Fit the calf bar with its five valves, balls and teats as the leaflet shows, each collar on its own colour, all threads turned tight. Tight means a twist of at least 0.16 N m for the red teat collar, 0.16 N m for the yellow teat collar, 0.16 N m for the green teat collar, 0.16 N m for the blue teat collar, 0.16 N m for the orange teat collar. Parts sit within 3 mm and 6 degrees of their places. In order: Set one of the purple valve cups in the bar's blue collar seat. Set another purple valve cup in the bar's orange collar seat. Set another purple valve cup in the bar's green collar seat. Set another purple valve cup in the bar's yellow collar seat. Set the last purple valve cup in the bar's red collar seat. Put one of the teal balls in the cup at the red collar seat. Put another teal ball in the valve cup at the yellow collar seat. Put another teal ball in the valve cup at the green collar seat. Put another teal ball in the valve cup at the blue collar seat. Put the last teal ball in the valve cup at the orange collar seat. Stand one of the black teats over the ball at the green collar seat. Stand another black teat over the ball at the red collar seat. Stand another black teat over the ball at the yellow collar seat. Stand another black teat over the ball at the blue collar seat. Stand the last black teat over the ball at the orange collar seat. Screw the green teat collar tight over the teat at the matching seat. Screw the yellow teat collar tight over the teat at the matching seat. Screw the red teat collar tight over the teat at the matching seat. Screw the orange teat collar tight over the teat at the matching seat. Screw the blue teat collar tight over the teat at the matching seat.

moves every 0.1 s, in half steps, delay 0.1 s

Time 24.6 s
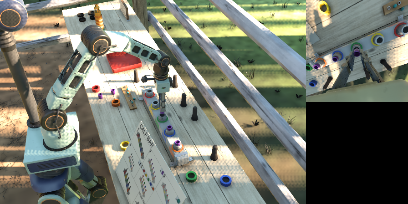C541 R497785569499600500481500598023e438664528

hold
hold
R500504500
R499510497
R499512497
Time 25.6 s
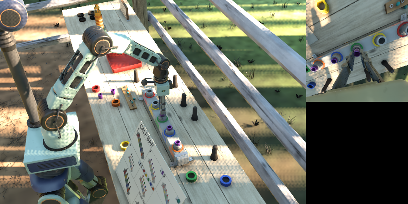C541 R497789568500600500481500598023e439665529

R500512500
R500512500
R500510500
R500512500
R500512500
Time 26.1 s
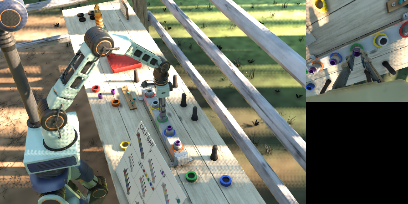C541 R497792568500600500481500598023e441667530

R500508500
hold
R500502500
hold
hold
R500502500500500500510
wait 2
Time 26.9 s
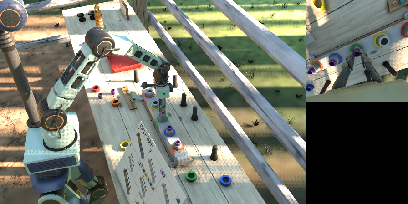C541 R497793568500600500481500598023e441667530

hold
R499488502
R496470504
R476462517500500500509
R444468539
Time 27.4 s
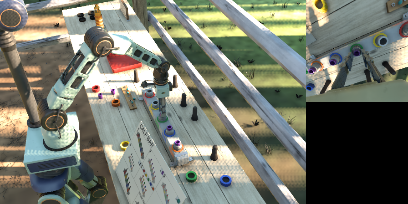C541 R496789569500600500481500598033e438665530

R420480556
R410494562
R410504562
R410508562
R410510562
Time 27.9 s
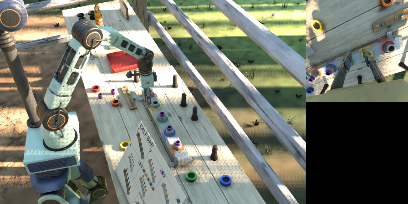C541 R476786583500600500481500598042e429660535

R410512562
R410514562
R409516564
R409518564
R413518561
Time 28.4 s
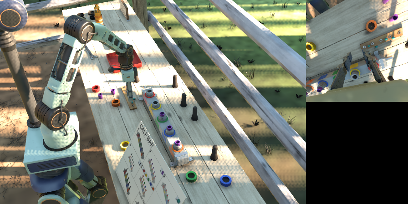C541 R449790602500600500481500598042e418661546

R411518561
R411520561
R412522563
R412522563
R414524560
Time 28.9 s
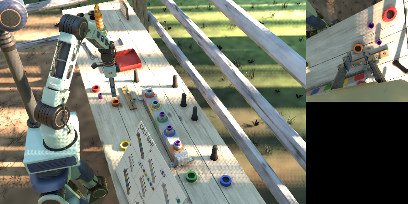C541 R425796619500600500481500598042e409666559

R418526555
R435524545
R458518530
R478512516
R490510506
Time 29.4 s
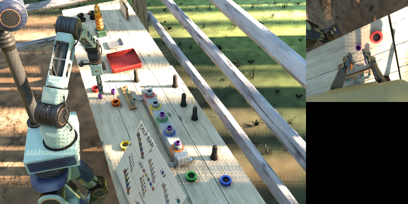C541 R408802631500600500481500598042e403672568

hold
R499502502500500500500
R500500500
hold
hold
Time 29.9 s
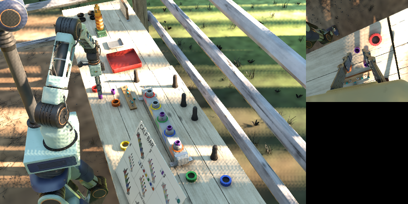C541 R407803632500600500481500598042e403672568

R499512502
R496524503
R496530503
R499526502
R500520500
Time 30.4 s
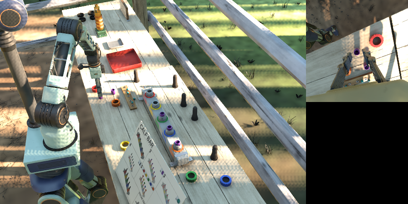C541 R406808632500600500481500598042e403675571

R500512500
hold
hold
R500500500500500500478
hold
hold
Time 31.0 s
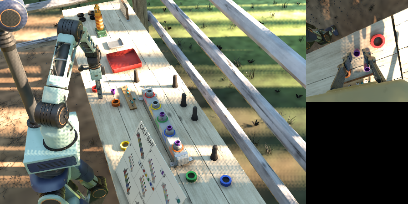C541 R406810632500600500481500598042e403676572

hold
hold
hold
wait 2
R509484496
R523470489
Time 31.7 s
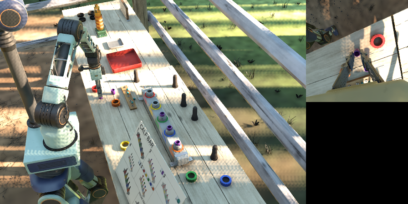C541 R406810632500600500481500598023e403676572

R550462476
R574462464
R588464459
R590466458
R589470457
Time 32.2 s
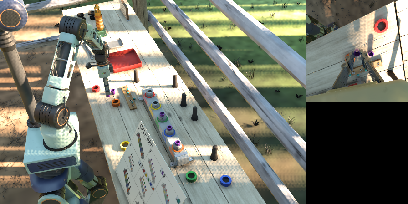C541 R424800624500600500481499598023e412668561

R591470456e541486458
R591472456
R593472457
R593472457
R593474457
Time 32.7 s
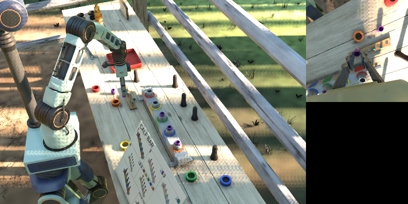C541 R447792613500600500481500598023e420665552

R591476456
R592478459
R594478456
R591482456
R582486463
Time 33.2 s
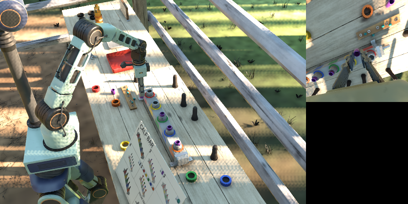C541 R475785600500600500481500598023e431666542

R567492469
R544500480
R523506489
R508506497
R500506500
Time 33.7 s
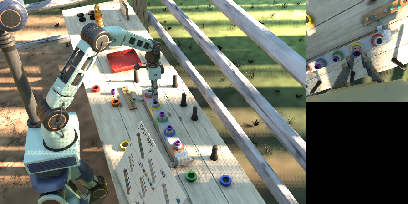C541 R488784594500600500481500598023e436668540

hold
hold
R500500500
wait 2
R502504501
R503510499
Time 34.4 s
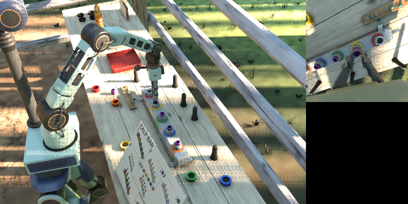C541 R488785594500600500481500598023e436668540

R504512497
R504512497
R503510499
R502510501
R500510500
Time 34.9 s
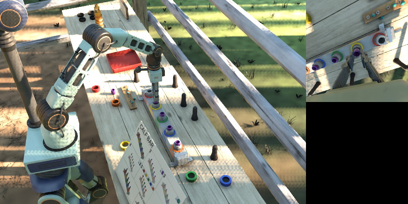C541 R489788593500600500481500598023e437670541

R500512500
R500512500
R502512501
R500512500
R500512500
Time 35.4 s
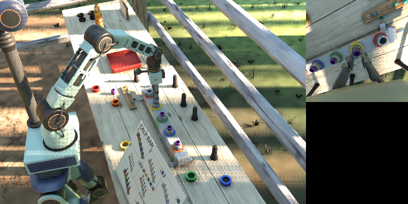C541 R489791593500600500481500598023e438671542

R500512500
R500508500
hold
R502502501
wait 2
R502502501500500500510
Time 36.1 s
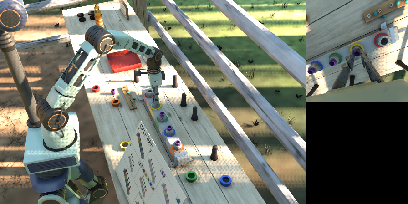C541 R489793593500600500481500598023e439672543

hold
hold
hold
R497490501
R496472503
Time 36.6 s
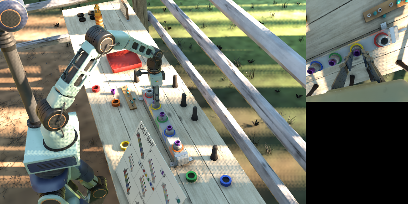C541 R489793593500600500481500598033e439672543

R482462513500500500509
R454466533
R429480552
R418496561
R418508561
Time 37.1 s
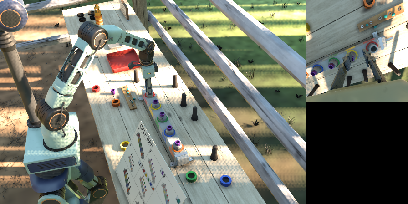C541 R475786604500600500481500598042e431667546

R419514562
R418516561
R416520561
R418522561
R419524562
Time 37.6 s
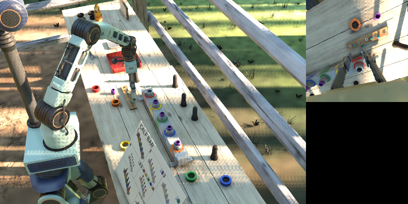C541 R452791621500600499481501598042e422670556

R418526561
R418528560
R421528559
R428530553
R442528545
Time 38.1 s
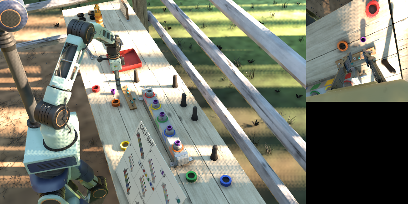C541 R433798635500600499481501598042e415675566

R461524528
R479516514
R492508507
R499506502
hold
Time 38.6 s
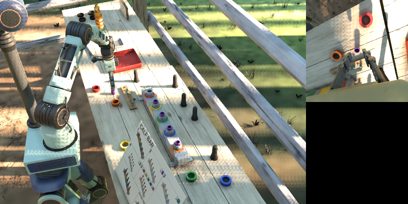C541 R425802641500600500481500598042e411680572

hold
R500498500
hold
R498506499
R497518501
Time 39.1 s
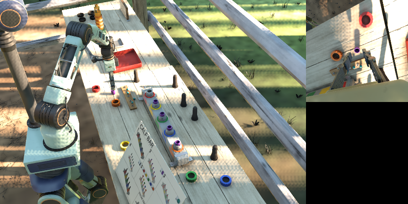C541 R425803641500600500481500598042e412680572

R497526501
R500528500
R501524498
R500516500
R499508502
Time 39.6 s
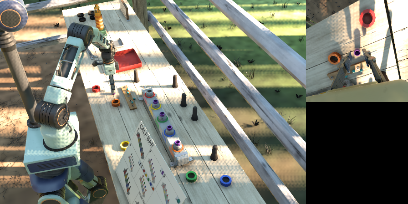C541 R425809641500600500481500598042e412683574

R500504500
hold
R500500500500500500478
R500500500
hold
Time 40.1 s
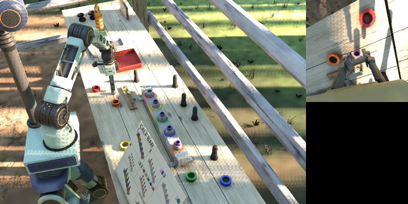C541 R425810641500600500481500598035e412684575

hold
hold
hold
R503482499500500500496
R512462495
R534446486
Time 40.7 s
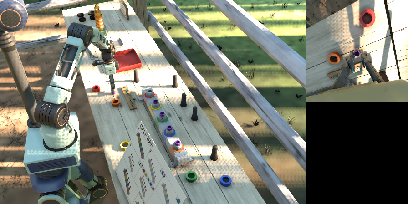C541 R425807641500600500481500598023e412683574

R556442477
R575444471
R584452466e540478460
R587460465
R588464464
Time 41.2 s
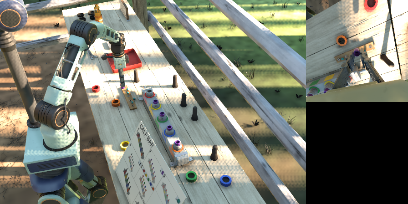C541 R443793633500600500481500598023e419675565

R588468464
R590470464
R590474463
R588478464
R579486468
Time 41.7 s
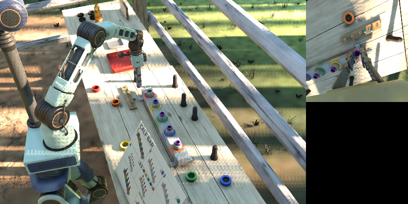C541 R468785623500600500481500598023e428674557

R562494475
R539502484
R520508492
R506508496
R503506499
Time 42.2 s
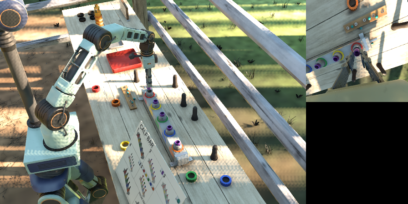C541 R480784618500600500481500598023e434676554

hold
hold
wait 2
R499504502
R500510500
R500512500
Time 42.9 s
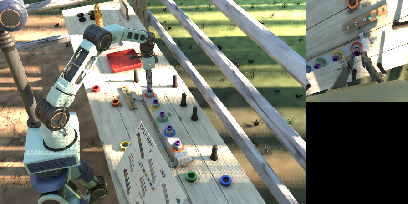C541 R480786618500600500481500598023e435677554

R500512500
R500512500
R500512500
R500512500
R500510500
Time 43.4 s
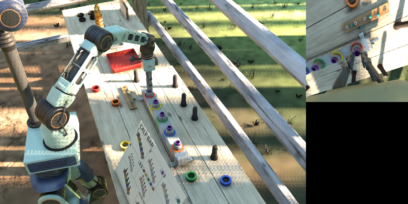C541 R480789618500600500481500598023e435678555

R500510500
R500510500
R500512500
R500512500
R500512500
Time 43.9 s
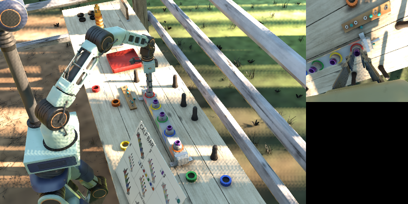C541 R480792618500600500481500598023e436679556

R500510500
hold
hold
R500502500500500500510
hold
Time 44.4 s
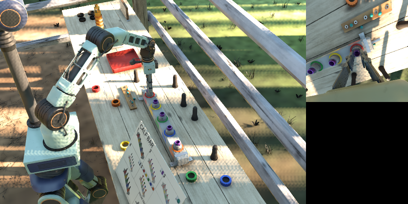C541 R480793618500600500481500598023e436680556

hold
hold
R500490500
R500474500
R500466500
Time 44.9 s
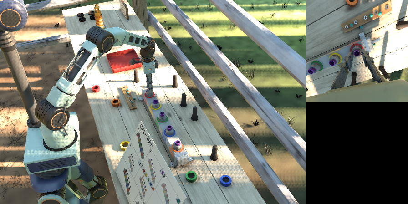C541 R480792618500600500481500598033e436680556

R500470500
R502480501
hold
hold
hold
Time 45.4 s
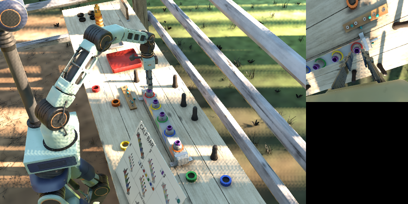C541 R480786618500600500481500598033e435677554

R500500500 B500502500
B499507500
B498514500
B497521500
B496527500
B496531500
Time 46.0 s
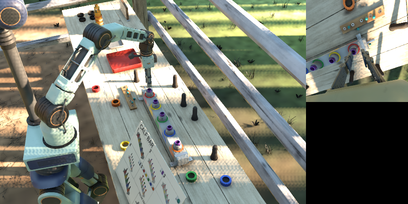C541 R478786625500600500481500598033e432677563

B496532499
B496532499
B496529500
B496525500
B497519500
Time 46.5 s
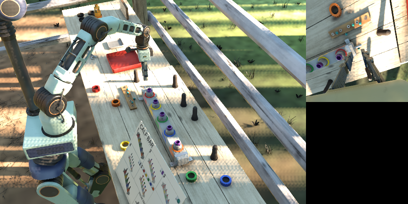C541 R473786640500600500481500598033e428677576

B498513500
hold
hold
hold
hold
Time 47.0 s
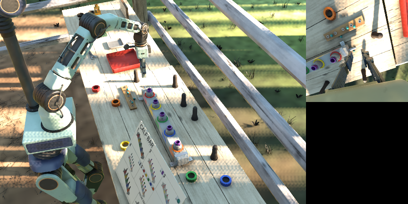C541 R471786645500600500481500598033e426677581

hold
hold
R511504501499488502485
R521510502500476504500
R528518503499468506500
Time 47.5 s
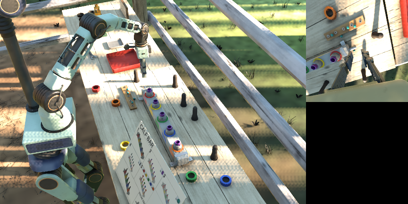C541 R473787645499600500475500597030e428679581

R523522503499466506500
R521524504497466505500
R519524503497464505500
R517526502497464505500
R515528501496464504500
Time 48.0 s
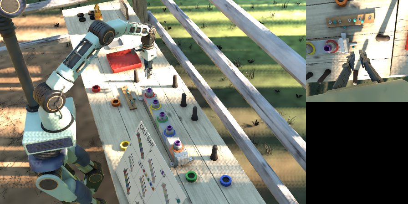C541 R479793646494600496445500584018e435690584

R513530502496466504500
R511532501496466504500
R509536500496468504500
R506538501496474503500
R504532502499484502500
